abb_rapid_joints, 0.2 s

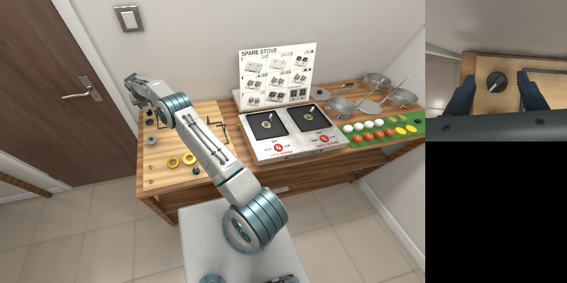R joints -24 72 9 37 -19 50 26, 787 332 72, 39 6 -92, 15 -99 0, 52. Torso joints 546. Base. Head -14 54. Camera -6 133 727, 57 -14 -81, -24 -97 0
MoveAbsJ [-23.7,72.1,8.7,37.4,-19.0,49.5,25.8], vmax, fine, tool0;
g_MoveTo 52.4;
Set_torso [545.8];
Set_base [0.0,0.0,0.0];
Set_head [-13.6,54.3];

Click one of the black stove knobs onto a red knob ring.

MoveAbsJ [-21.8,71.4,11.5,40.9,-19.0,46.2,18.2], vmax, fine, tool0;
g_MoveTo 46.4;
